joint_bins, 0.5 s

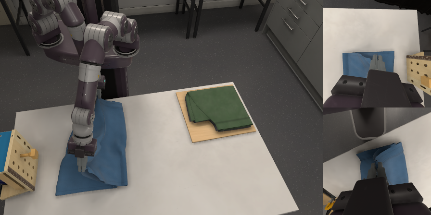R joints -55 31 20 117 0 12 -131, 245 70 123, 0 0 -100, -11 99 0, 8. L joints -6 47 12 76 0 17 10, 652 129 191, 47 -5 -88, 6 -99 8, 3. Torso joints 731. Base. Camera 1028 430 1139, -60 -3 -80, -12 99 5

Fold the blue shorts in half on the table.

129 128 128 128 129 128 126 12 128 129 128 127 127 129 129 9 128 128 129 128
